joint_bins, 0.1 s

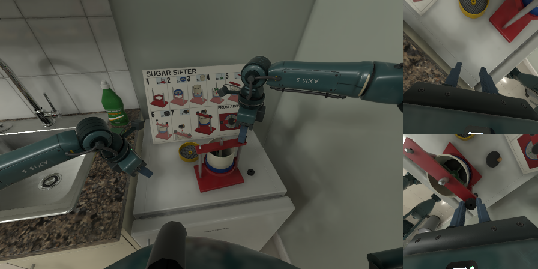R joints 97 42 -102 95 -86 82 -10, 491 -202 1047, 0 0 -100, 88 -47 0, 25. L joints 63 45 -76 109 -112 71 8, 462 121 974, 20 -28 -94, -81 -59 0, 42. Torso joints 495. Base. Head -8 43. Camera 111 -12 1428, 72 -11 -68, -15 -99 0

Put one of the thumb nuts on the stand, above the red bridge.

127 128 128 128 128 128 128 40 128 128 128 128 128 128 128 98 128 128 128 128 128 128
